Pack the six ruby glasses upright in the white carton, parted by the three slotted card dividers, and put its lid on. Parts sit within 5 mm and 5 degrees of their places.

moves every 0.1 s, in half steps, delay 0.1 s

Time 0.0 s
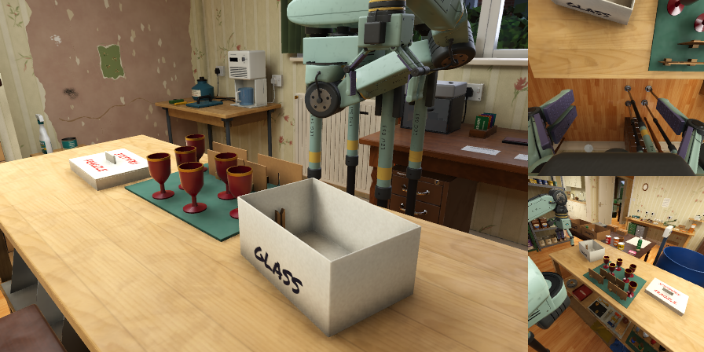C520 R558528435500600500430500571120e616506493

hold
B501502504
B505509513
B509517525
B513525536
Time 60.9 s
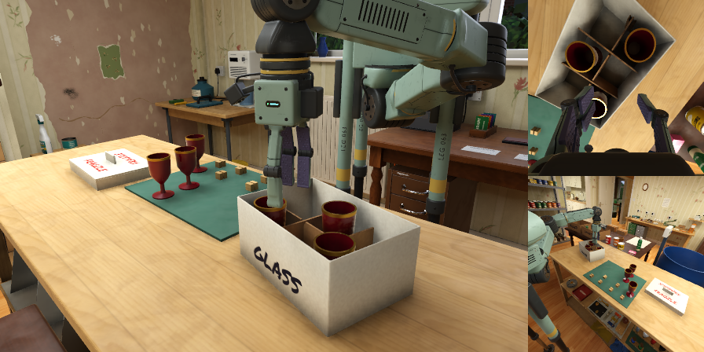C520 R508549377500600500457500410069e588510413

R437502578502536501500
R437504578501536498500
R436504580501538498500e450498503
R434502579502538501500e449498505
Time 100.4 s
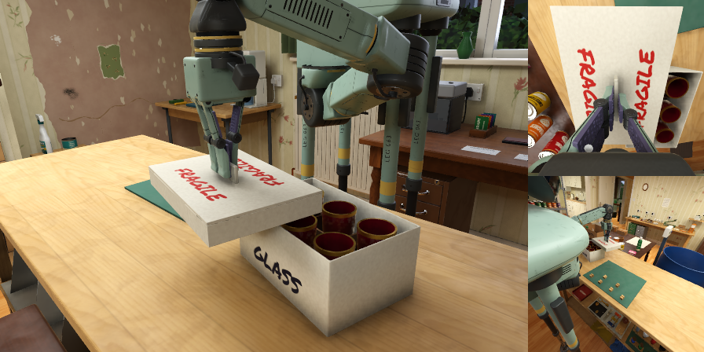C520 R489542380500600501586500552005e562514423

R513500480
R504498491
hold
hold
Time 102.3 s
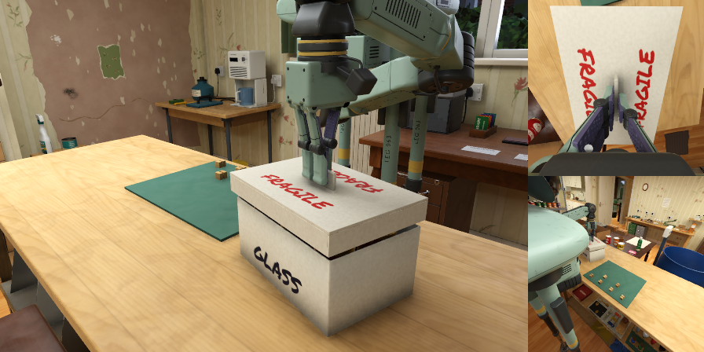C520 R522544378500600500586500552005e587513433

hold
hold
R500500500
R500506500
R498510499
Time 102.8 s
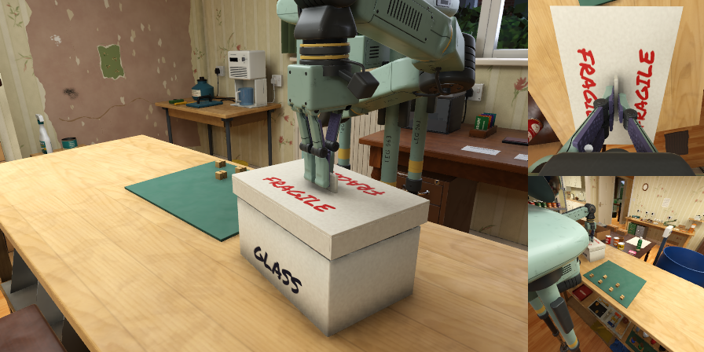C520 R522545378500600500586500552005e587514433

R500512500
R499510502498502499500
R500510500
R500510500500500500500
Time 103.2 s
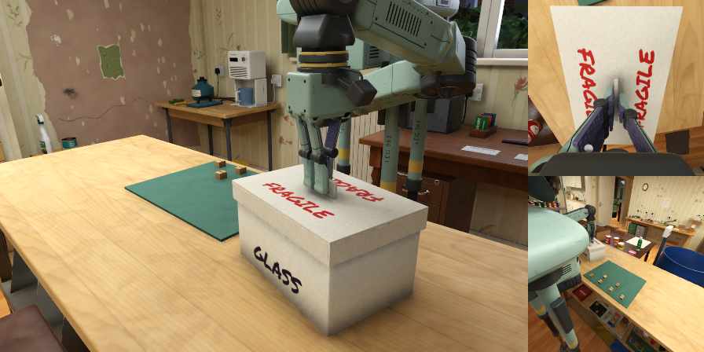C520 R522548378500600500586500551005e588515433

R500512500
R500512500
R500512500
R500510500
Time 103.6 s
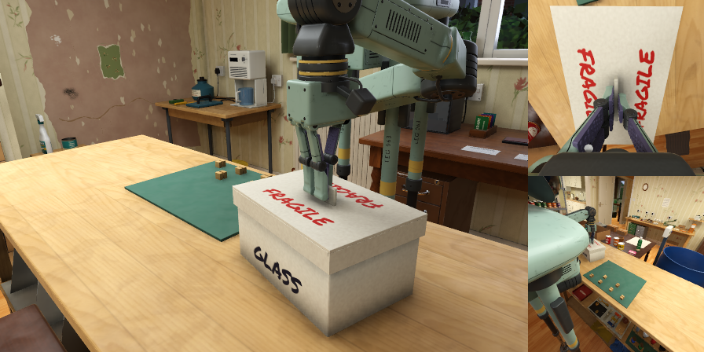C520 R522550378500600500586500551005e588517433

R500510500
R500510500e504494505
R500510500e505486508
R500508500e503486507
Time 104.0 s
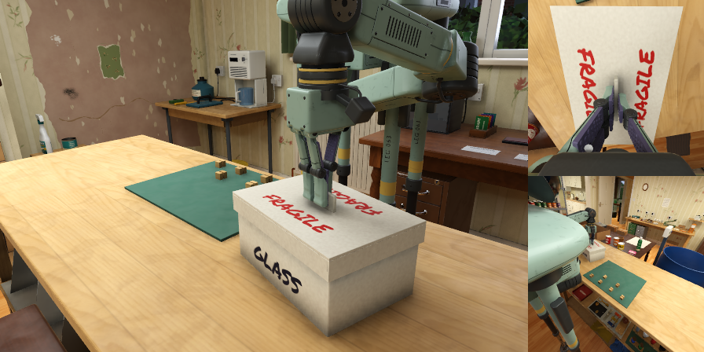C520 R522553378500600500586500551005e589517433

R500508500e503486507
hold
hold
hold
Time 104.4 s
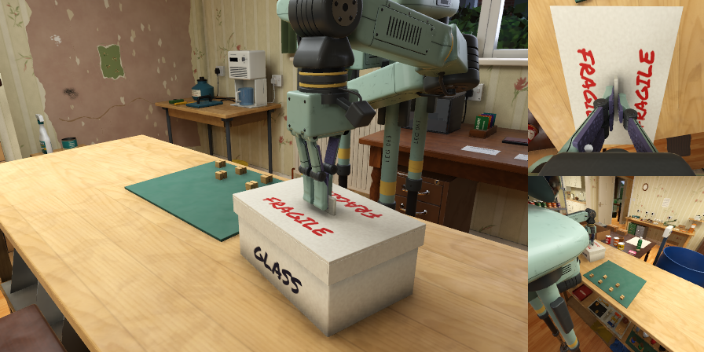C520 R522553378500600500586500551005e590514434

R500500500
hold
hold
hold
R500500500500500500510
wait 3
